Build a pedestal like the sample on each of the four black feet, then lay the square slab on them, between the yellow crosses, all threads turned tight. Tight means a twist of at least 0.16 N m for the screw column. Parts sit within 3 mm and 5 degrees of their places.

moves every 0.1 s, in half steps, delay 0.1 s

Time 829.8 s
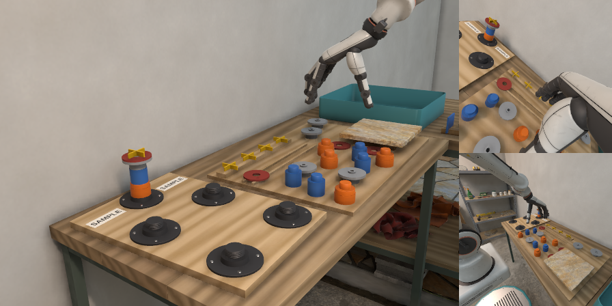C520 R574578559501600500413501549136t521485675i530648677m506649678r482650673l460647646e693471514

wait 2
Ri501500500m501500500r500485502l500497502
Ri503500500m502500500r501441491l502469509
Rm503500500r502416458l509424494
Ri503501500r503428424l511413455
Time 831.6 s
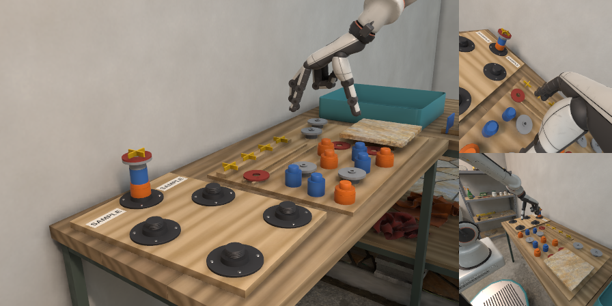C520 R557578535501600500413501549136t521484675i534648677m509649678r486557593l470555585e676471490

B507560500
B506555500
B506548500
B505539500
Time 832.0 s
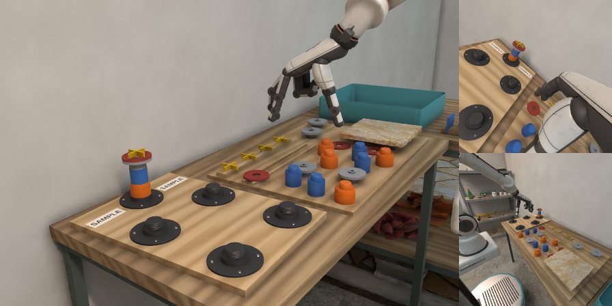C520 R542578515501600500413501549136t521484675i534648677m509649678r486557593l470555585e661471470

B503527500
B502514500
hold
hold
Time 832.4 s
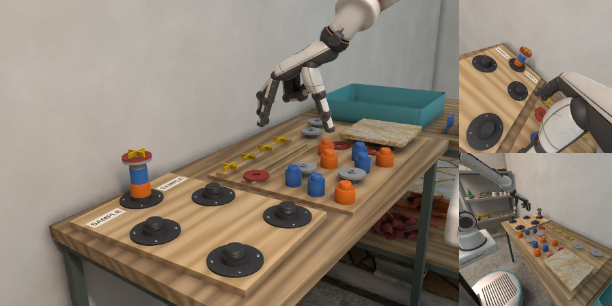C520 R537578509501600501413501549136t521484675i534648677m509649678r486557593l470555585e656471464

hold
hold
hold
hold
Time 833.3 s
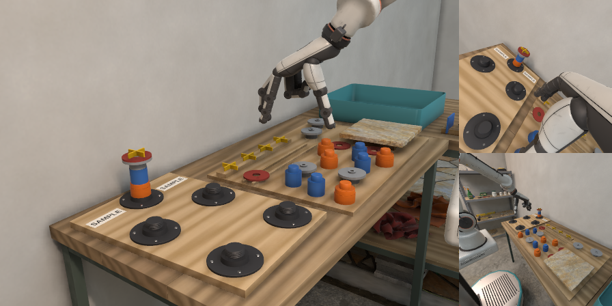C520 R540576514500600500412500548131t522490677i534641679m509644678r486557593l470555585e658471463

R543526582500490500500t500510499i500491499m500488500
R542532580502490499500t500510500i500488500m500488500
R543536579502490499500t500511500i500489500m500488500
R543538579502488499500t500512500i500488500m500488500
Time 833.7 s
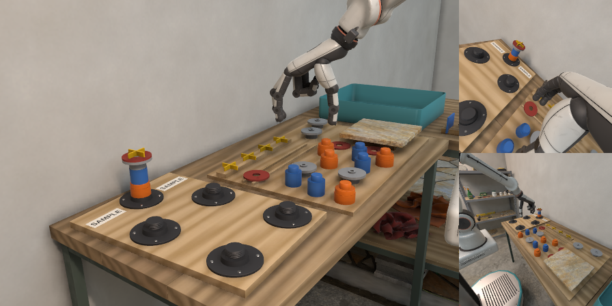C520 R549582531500600499409500541103t522503677i534626678m509628678r486557593l470555585e652471465

R543540582503488501500t500511500i500495500m500495500
R543542583503488501500t500503500i500495500m500495500
R543542583502488499500t500503500
R546544584504488498500
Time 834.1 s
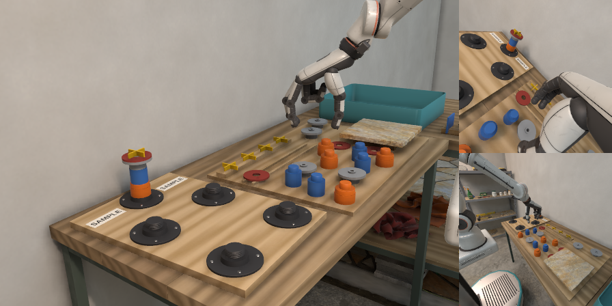C520 R558591548499600499405500533084t522514677i534618678m509619678r486557593l470555585e643471475

R545546583504488498500t500499500
R543548577502490499500t500501500i500499500m500499500
R540554572502490499500t500506500i500496500m500496500r500501498l500500498
R533556562502490499500t499500500i500500499m501500500r500500501l501500500
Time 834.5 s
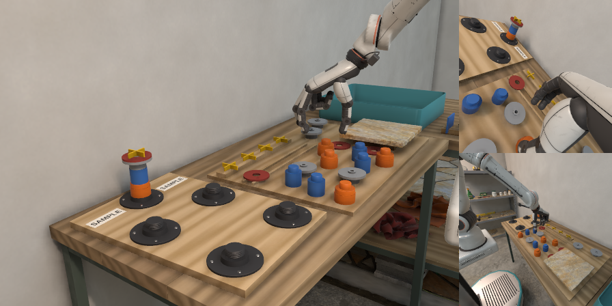C520 R568601566500600499403500524081t522514677i534617678m509617678r486557593l470555585e637475492

R524554544502492499500t499500500i500501500m500501500r500500501l500500501
R514546524t500498500m500502500l500500501
R507528510
R503510501
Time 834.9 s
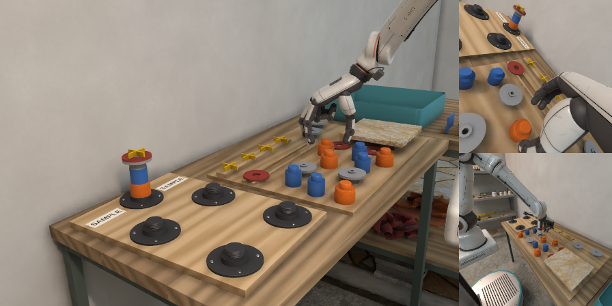C520 R572613575500600499402500519080t521516677i534617678m509617678r486557594l470555585e634480503

hold
hold
hold
hold
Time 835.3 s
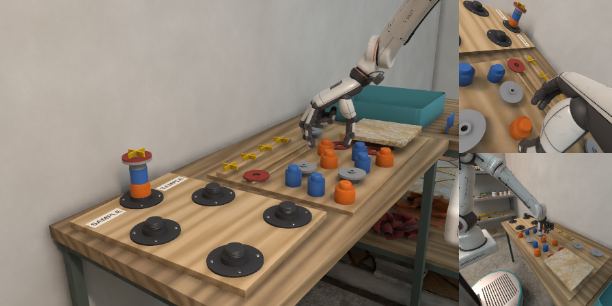C520 R572613575500600500402500520080t521516677i534617678m509617678r486557594l470555585e634479503

hold
R501496497
hold
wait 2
R504536498t500504500i500496500m500496500
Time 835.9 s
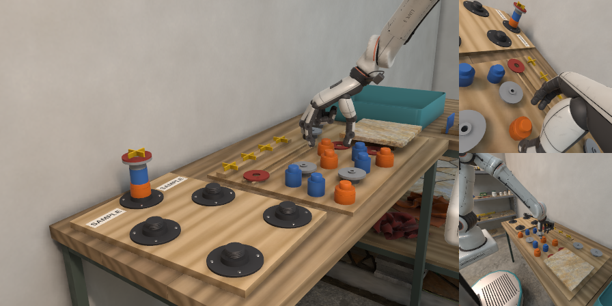C520 R572613575500600500402500520080t521516677i534617678m509617678r486557594l470555585e634479502

R507570496t500505500i500495500m500495500
R505570497t500505500i500495500m500495500
R504546498t500504500i500495500m500495500
R502520499502500499500t500504500i500495500m500495500
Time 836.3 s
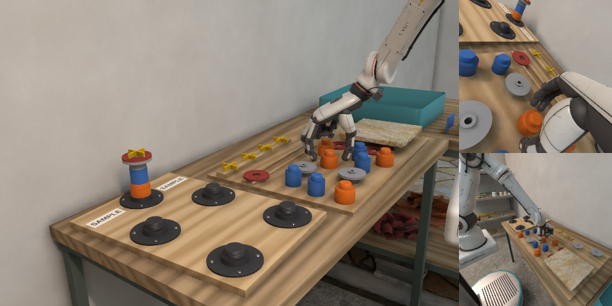C520 R573626574500600499402500520069t522521677i534611678m509612678r486557594l470555585e631484510

Rt500504500i500495500m500495500
Rt500504500i500495500m500495500
Rt500504500i500495500m500495500
Rt500504500i500495500m500495500
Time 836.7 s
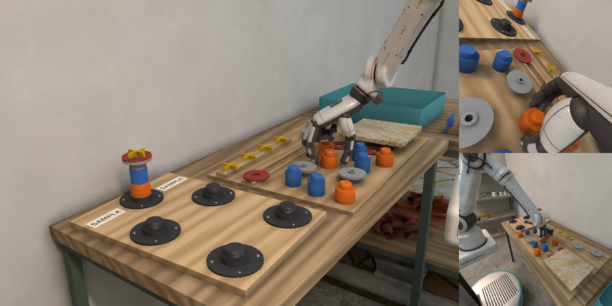C520 R573627574500600500402500519058t522526677i534605678m509605678r486557594l470555585e631484510

Rt500504500i500495500m500495500
Rt500505500i500495500m500495500
Rt500505500i500495500m500495500
Rt499505500i500494500m500499500
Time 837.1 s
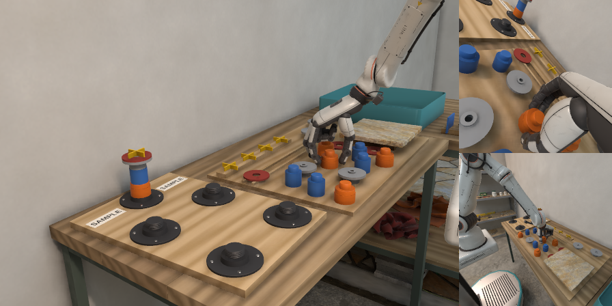C520 R573627574500600500402500519048t522530677i534599678m509600678r486557594l470555585e631484510

Rt500503499i500498499m500498499
Rt500509498i499497499m500496498r500501497l501501497
Rt502515497i499494498m500493498r500500496l501501496
R502494499t502516497m500493498r500500496
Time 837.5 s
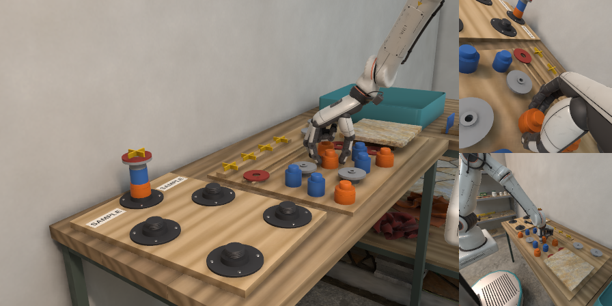C520 R573627574500600500402500519046t521531677i534598678m509599678r486558591l470556582e631484510

R502474499t501516497i499492498m500492498r500500496l501501496
R498450496r500500496
R484432486500498500500r500500496l501501497
R468428471500496500500i499493499r499501496l500501497
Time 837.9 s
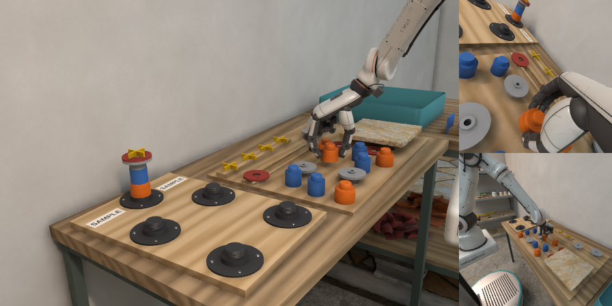C520 R572620574500600500402500519045t521531676i534598678m509599678r486557587l470557578e633482507

R444440454500494500500
R428460440500492500500r499501496l500501497
R417476432498492501500
R414484429498490501500t502515497r500501497l500501497
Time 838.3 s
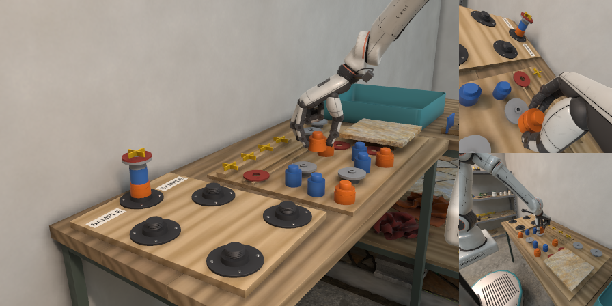C520 R557608561500600500401500514046t521531676i534598678m509599678r486558582l469559575e631477495

R414492431500490500500
R414494429499492503500r500502498
R413496427499492503500
R416496430499490503500
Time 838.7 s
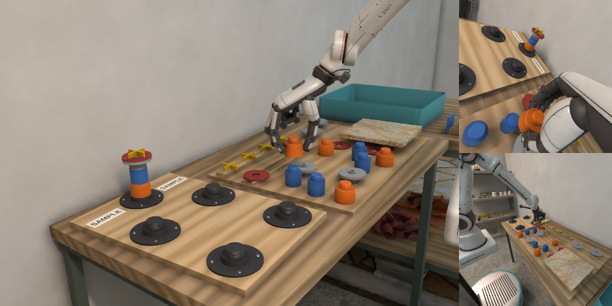C520 R538607546501600500400501507045t522531676i534598678m509599678r486560580l469559573e626477491

R414494429499490503500t501515497i499492498r499502499
R414492429499492503500
R415494428499492503500
R416494430499492503500
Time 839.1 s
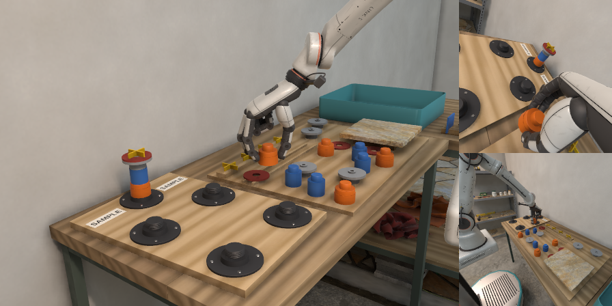C520 R518606531501600500400501500045t522531676i534598678m509599678r485561580l469559573e618479488

R414494431499492503500
R414494431499490503500
R414494431499490503500
R417494432500492504500
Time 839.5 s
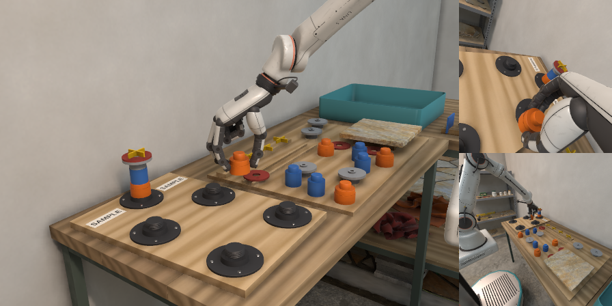C520 R499606516502600500400502493045t522531676i534598678m509599678r485561580l469559573e608483486

R414492429500492504500
R416492430499492503500
R417494432499490503500
R415496433499490503500
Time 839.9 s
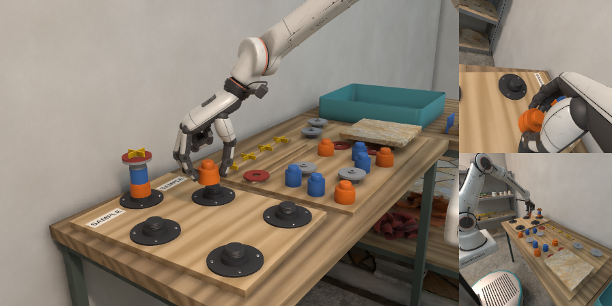C520 R480605500501600501401502487045t522531676i534598678m509599678r485561580l469559573e597489483

R415498433499492503500
R418504433499492503500
R422516436497492504500
R431530445497492504500
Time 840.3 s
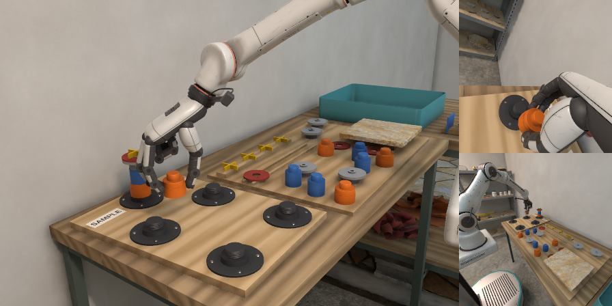C520 R462607485502600500402502480045t522531676i534598678m509599678r485561580l469559573e585499479

R454538465
R476540483
R491524495500500504500
hold
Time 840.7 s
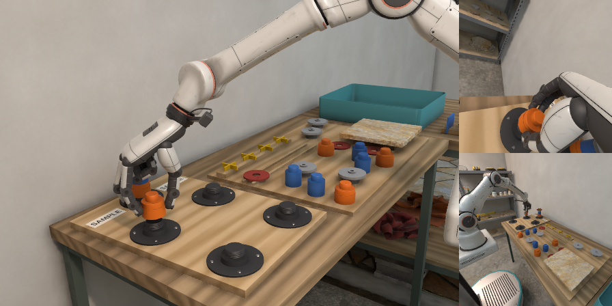C520 R454615479501600500402501478045t522531676i534598678m509599678r485561580l469559573e578507477

hold
hold
hold
hold
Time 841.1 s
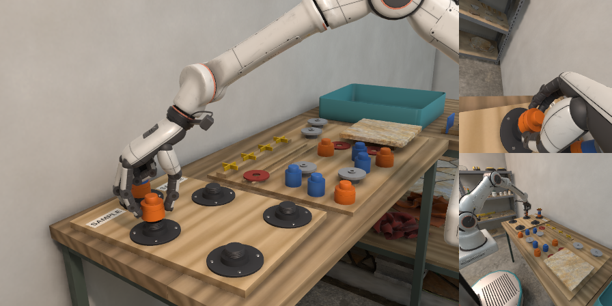C520 R454615480500600500402500478045t522531676i534598678m509599678r485561580l469559573e578507477

R504498504
hold
R504496503
hold
hold
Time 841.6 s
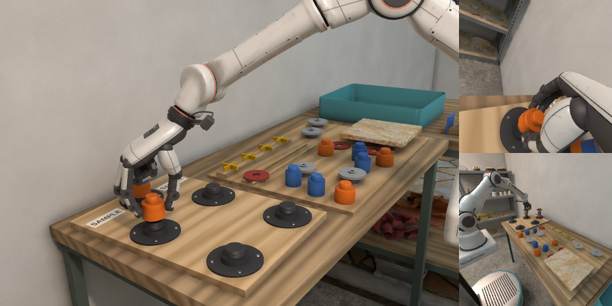C520 R454615480500600500402500478045t522531676i534598678m509599678r485561580l469559573e578506478

hold
R502498504
R501502506
R502506508
R503508505
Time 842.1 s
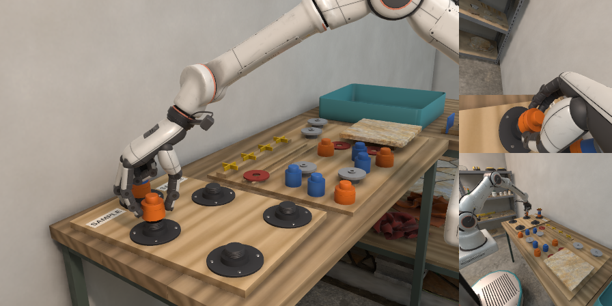C520 R454616481500600500402500478045t522531676i534598678m509599678r485561580l469559573e578507478

R504506503
R503506501
R503506501
R503508501
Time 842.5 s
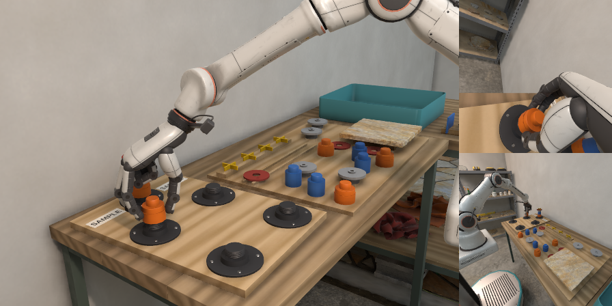C520 R454618481500600500402500478045t522531676i534598678m509599678r485561580l469559573e577508478

R503506501500504500500
R503502501500518500500
R503496501500498500500
R503496501
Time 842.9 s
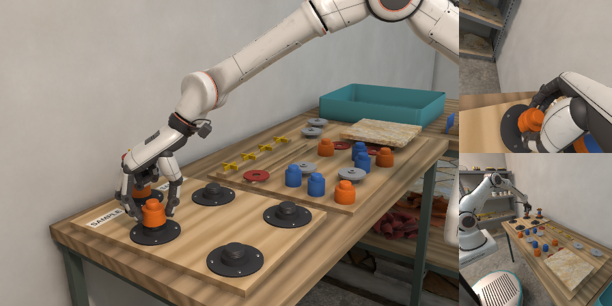C520 R454619481501600500402501481045t523532676i534598678m509599678r485561580l469559573e577508478

hold
Rt499515497
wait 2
R504496503500516500500
R504496503500532500500
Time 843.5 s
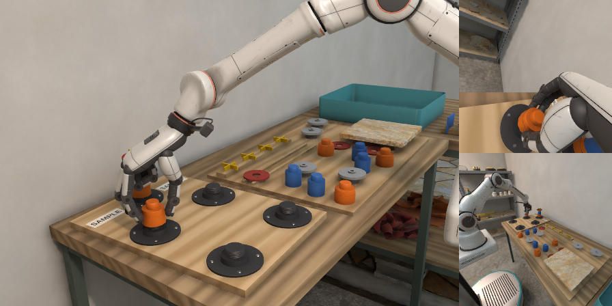C520 R454619481501600500402501480045t523532676i534599678m509599678r485561580l469559573e577508477

R503496501501534502500
R503496501501520502500
hold
R501496502500500500500
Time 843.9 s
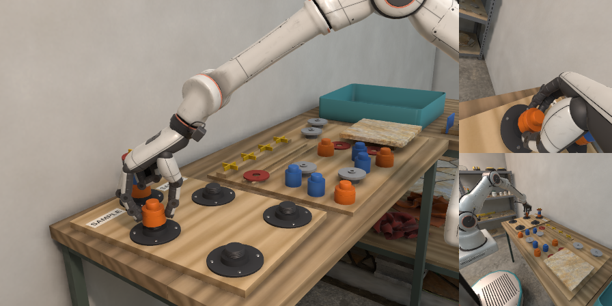C520 R454619481500600500400500499045t522532676i534598678m509599678r485561580l469559573e579506475

hold
R500496500t500511498i499494499m500494498
R494496487t500504500i500498500m500498500
R483496475t500499500i500501500m500501500
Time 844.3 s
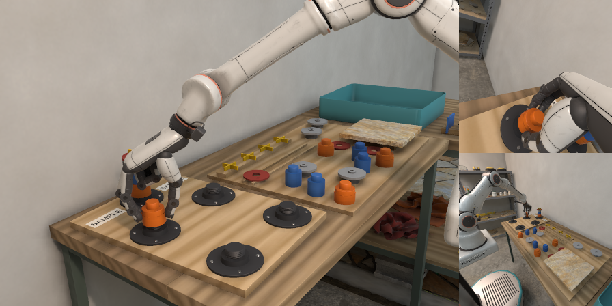C520 R454619481501600500400501499046t522531676i534598678m509598678r485561580l469559573e578506475

R475498468i500503500m500502500
R470500470t502503499i500505500m500504500
R467498478t501506499i500504500m500504500
R462500487t498503499i500507500m500507500r500499502l500499502
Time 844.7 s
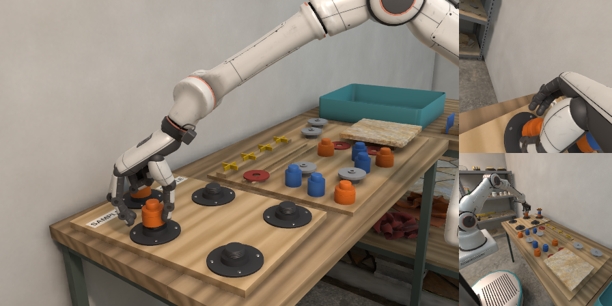C520 R449619475501600500400501500058t524521677i534600678m509600678r485561580l469559573e574511472

R460498495t496498499i500511500m500512500r500500505l500500504
R459498502t494496499i500510500r500499506l501497507
R460498513t493497499r501495506l501499504
R463498525t491499500r501496506l501497505
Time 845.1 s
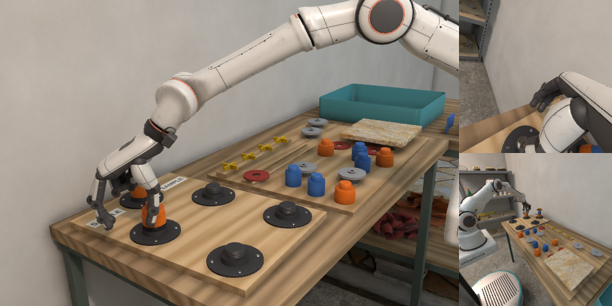C520 R440619473501600500400501500072t527518676i534612678m509612678r485560585l469557578e569521472

R471498537t490499500r500498506l501498504
R484498544t488498500r500501505l501498504
R501500547t488494500r500500503l501500503
R516502546t491492500r500500502
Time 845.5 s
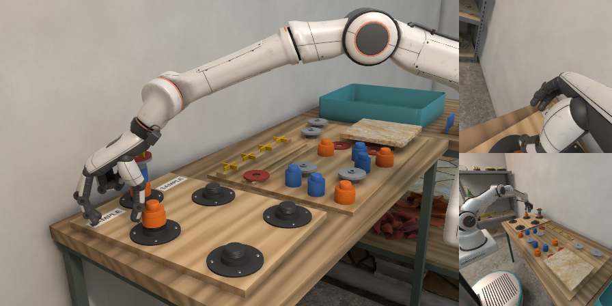C520 R433618481501600500400501500067t521525676i534613678m509613678r486557592l470555583e566527476

R528502535t495490500
R534500523t500492500l500500501
R537498515t502495500
R538498506t505500500
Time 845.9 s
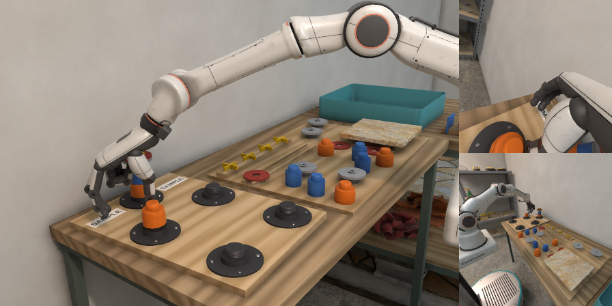C520 R439619488500600500400500499076t514515676i534613678m509613678r486557594l470555584e570520479

R538498497t506503500
R535498489t507503500
R530500483t507503501
R526500476t508502501
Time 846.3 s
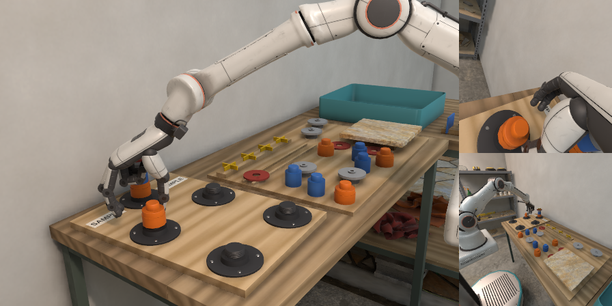C520 R446619487500600500400500499074t517517676i534613678m509613678r486557594l470555585e574513478

R519498471t508502501
R510498466t508504500
R502498463
R493498468t505508500
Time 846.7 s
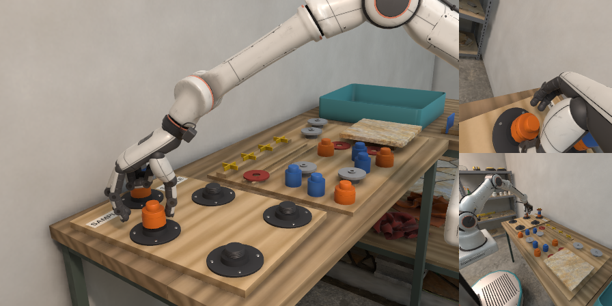C520 R450620481500600500400500499078t523514677i534613678m509613678r486557594l470555585e576510475

R486496471t503508500
R479496475t501509500
R472496480t499509500
R469496486t497509499
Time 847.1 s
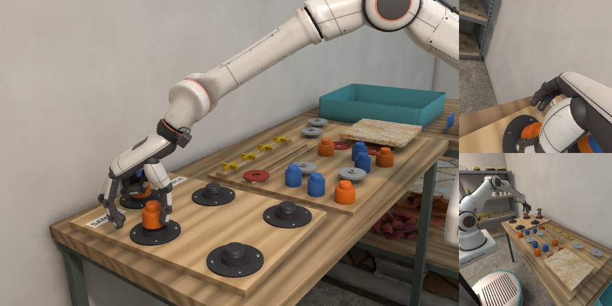C520 R447620475501600500400501499075t527517677i534613678m509613678r486557594l470555585e573514472

R465496497t495507499
R464496504t494505499
R465496515t493502500
R468496525t492500500
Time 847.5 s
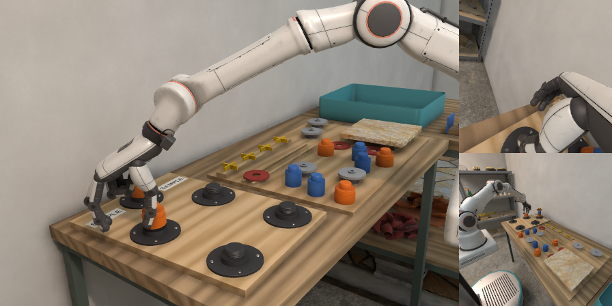C520 R439620474501600500400501499068t526524676i534613678m509613678r486557594l470555585e569522472

R475498535t492498500
R485500541t492496500
R500500545t493494500
R513502545t495492500
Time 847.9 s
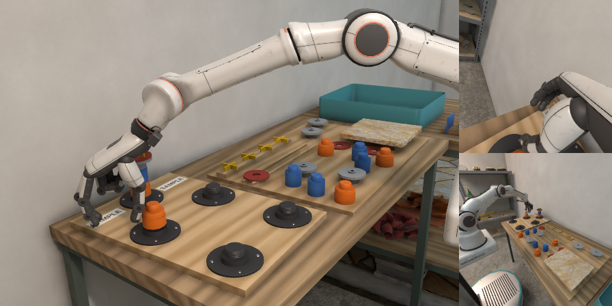C520 R434620481501600500400501500065t521526676i534613678m509613678r486557594l470555585e566528476

R526500539t497490500
R534500528t499490500
R538500514t501491500
R540500505t503493500
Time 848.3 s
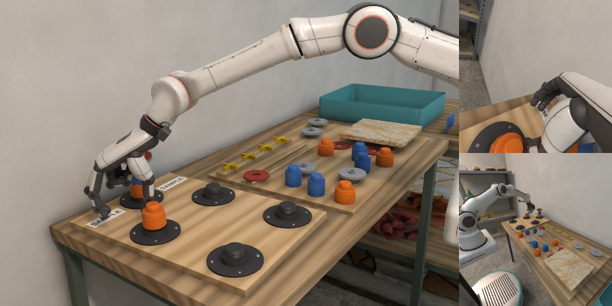C520 R439620488500600500400500499072t516519676i534613678m509613678r486557594l470555585e570521479

R537498497t504496500
R534498492t506497501
R531498482t506499501
R529498477t506500501
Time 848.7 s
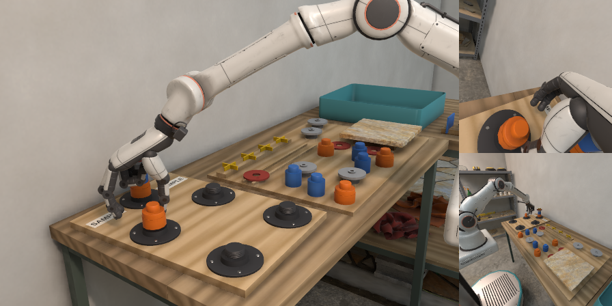C520 R446620487500600500400500499078t518514676i534613678m509613678r486557594l470555585e574513478

R537498471t506503500
R544498472t504504500
R532496484t501504500
Rt498504500
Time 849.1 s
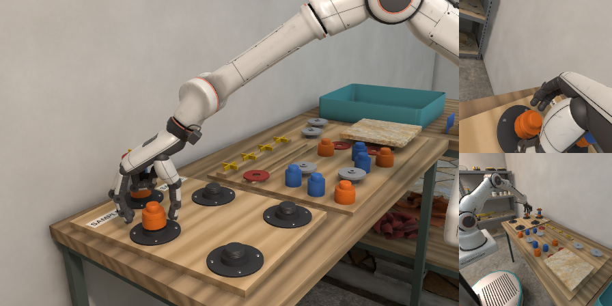C520 R454620481500600500400500499075t524516677i534613678m509613678r486557594l470555585e578506475

R501498502
hold
hold
hold
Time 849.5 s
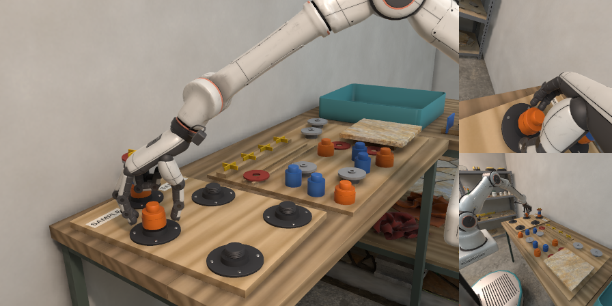C520 R454620481500600500400500499072t522519677i534613678m509613678r486557594l470555585e578507475

R480498487
R460498473
R463500469
R474498475
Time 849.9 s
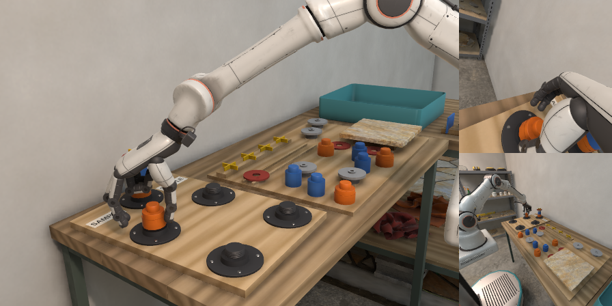C520 R448620476501600500400501499079t522513677i534613678m509613678r486557594l470555585e574512473

R474498484t499508500
R470498488t498510500
R464498495t497511499
R464498504t495511499
